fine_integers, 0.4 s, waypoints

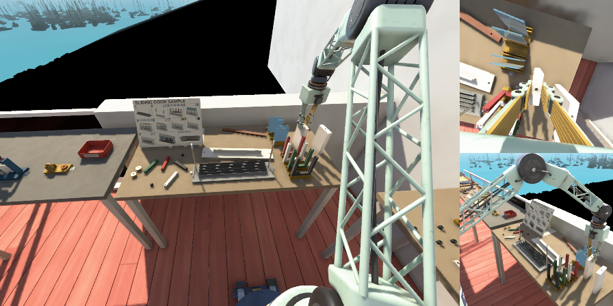R 924 -302 165, 0 0 -100, 13 -99 0, 25. Base. Camera 63 205 782, 72 -5 -69, -7 -100 0
92400,-30187,16535,31309,2100,-63,2464,0,0,0

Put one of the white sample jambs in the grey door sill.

91250,-26126,31123,31306,2101,-48,107,3,0,0
